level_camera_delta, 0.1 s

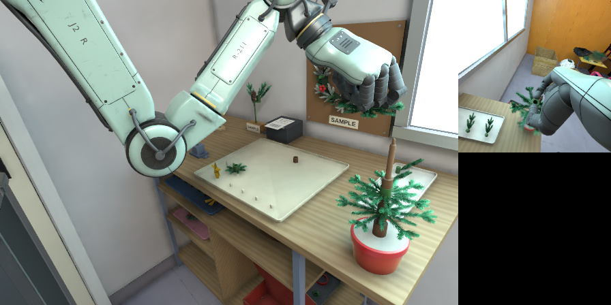R 247 188 506, 31 93 20, 53 1 -85, 6, tips 23 37 129, 25 71 131, 8 54 76, -13 52 68. Camera 521, -5 44 89, 99 12 0

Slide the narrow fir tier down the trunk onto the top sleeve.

R501505449499519501494t501505498i501495497m500500500r500500500
